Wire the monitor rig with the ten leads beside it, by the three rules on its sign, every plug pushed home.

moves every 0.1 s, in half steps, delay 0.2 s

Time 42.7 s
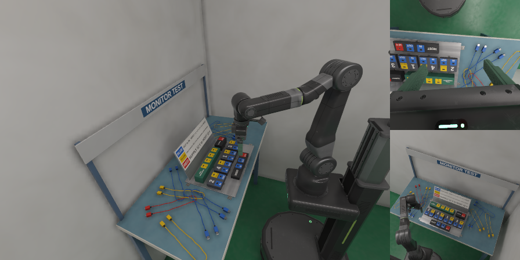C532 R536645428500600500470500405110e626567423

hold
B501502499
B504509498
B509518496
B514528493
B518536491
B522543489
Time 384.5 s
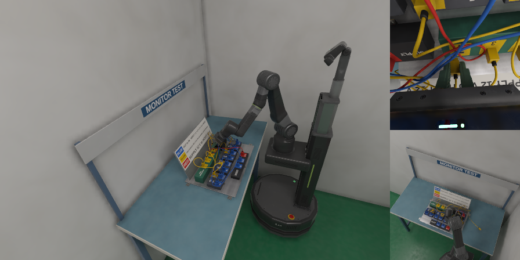C532 R503711524446579527455500411017e594597520

hold
R503504500
R504510499
R503508490
R502502482
R503498476
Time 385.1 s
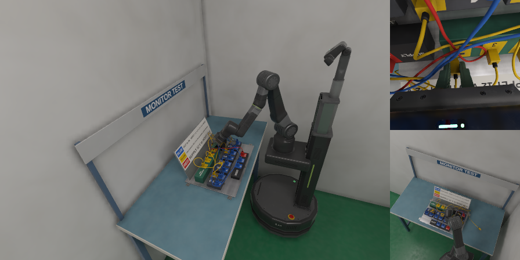C532 R503712524446579527455500411017e593597520

R504498475
R504498475
R503498480
R501498494
R500496510
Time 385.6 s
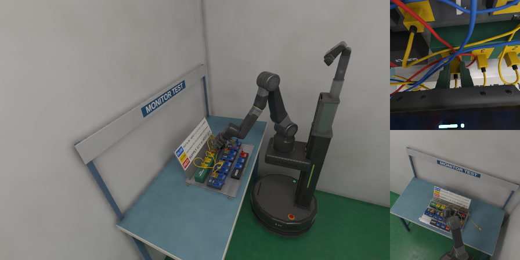C532 R504713518446579527455500411017e593598517

R501496519
R501496519
R502496513
hold
hold
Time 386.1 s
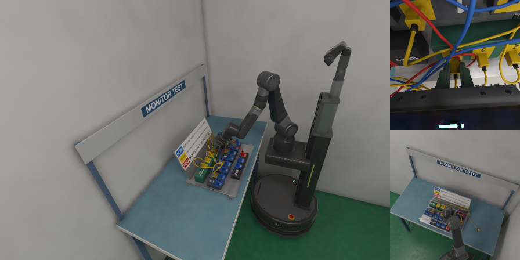C532 R504712519446580527455500411017e594598518

hold
R500500500501500502500
R498502501
R500504503501500502500
R501506502
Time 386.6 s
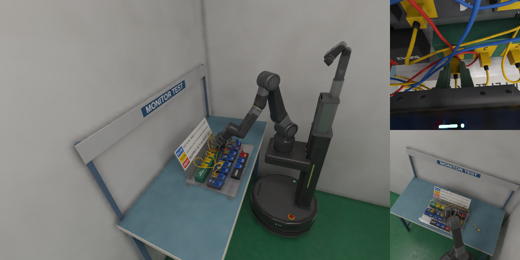C532 R503712520445579528455500411017e594597518

R503510500
R498514501
R501512502
hold
hold
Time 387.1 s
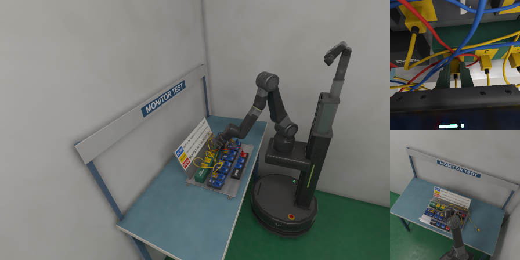C532 R504714520445578528455500411017e592598518

R500512503
R500518503
R500522503
R500524503
hold
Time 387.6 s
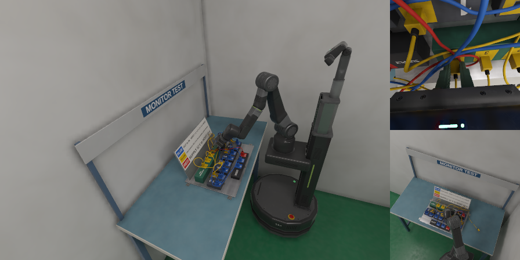C532 R504714520444578528455500411017e591599518

hold
R500512503
R500506503
R500502503
R500498503499500498515
hold
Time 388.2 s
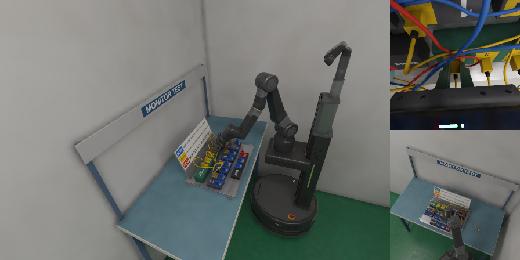C532 R504715520444578528455500411017e591599518

hold
hold
hold
hold
hold
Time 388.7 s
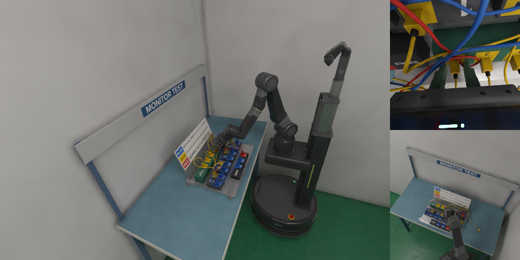C532 R503715520445579528455500411032e591599518

hold
R508490497
R518476494500500500503
R535450490503498498500
R549432492511498495500
R554436503526494481500
R550450521541490468500
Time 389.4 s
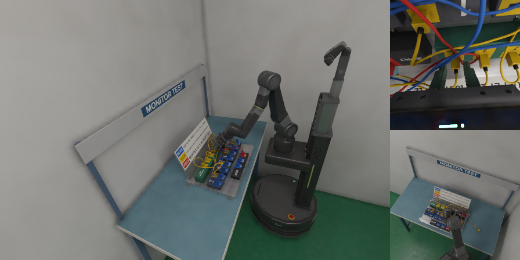C532 R506712519445579528455500411032e597596518

R544464535544488459500
R545474546542486452500
R548480559538486446500
R551484567532488442500
R553488578524488441500
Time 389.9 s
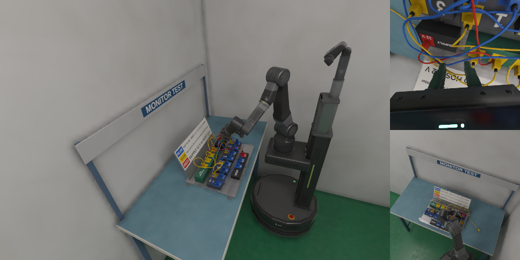C532 R519697524464579549470540413035e607593518

R558492584517488438500
R562494593511488436500
R564498599505486435500
R565504604496486436500
R567510607492488437500
